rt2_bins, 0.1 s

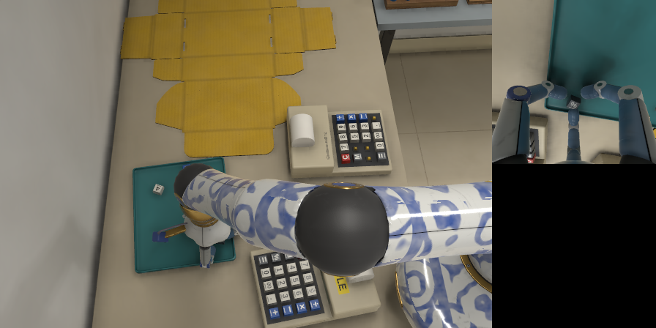R 546 -104 10, 0 0 -100, -20 -98 0, 31, tips 0 -20 132, 18 10 132, -26 14 133. Base. Camera 454 247 974, 2 -48 -88, -100 4 -4

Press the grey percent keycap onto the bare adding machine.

0 127 129 128 128 128 155 195 128 128 128 128 128 128 129 128 128 128 128 128
